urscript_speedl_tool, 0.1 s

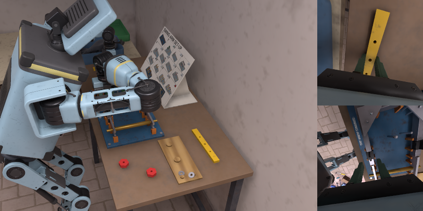R -222 897 1241, -1 100 0, 94 1 33, 38. L -276 1024 1791, 0 100 0, 36 0 -93, 26. Base. Camera 1036, 1 60 80, 100 -2 0

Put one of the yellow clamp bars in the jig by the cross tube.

speedl(in_tool([-0.040, 0.060, -0.001, 0.00, 0.00, 0.44]), a=5) # right
rq_move(166) # right
speedl(in_tool([0.000, 0.000, -0.085, 0.00, 0.00, 0.00]), a=5) # left
rq_move(254) # left
set_base([0.000, 0.000, 0.00])
